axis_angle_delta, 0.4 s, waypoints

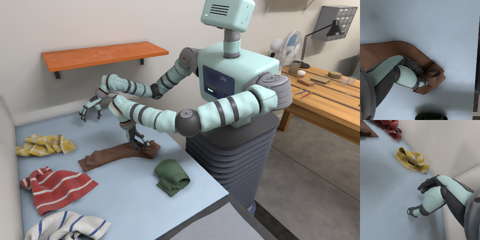R 564 -380 841, 14 0 -99, 99 0 14, 53, tips 12 7 104, 18 72 105, 3 72 105. L 428 -63 829, -54 61 -57, -38 43 82, 6, tips 12 -29 105, 18 -48 106, 3 -48 105. Base. Camera 727 594 1414, -49 -69 -53, -83 56 3

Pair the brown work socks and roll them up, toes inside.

right gripper: 5.3; thumb: 0.0 0.0 0.0; index: 0.0 0.0 0.0; middle: 0.0 0.0 0.0
left position: 2.4 -2.7 1.0; rotation: -0.70 -0.71 0.01 0.9; gripper: 1.9; thumb: 0.1 0.6 -0.1; index: 0.0 -0.6 -0.1; middle: 0.0 -0.7 0.0
base: 0.0 0.0 0.0
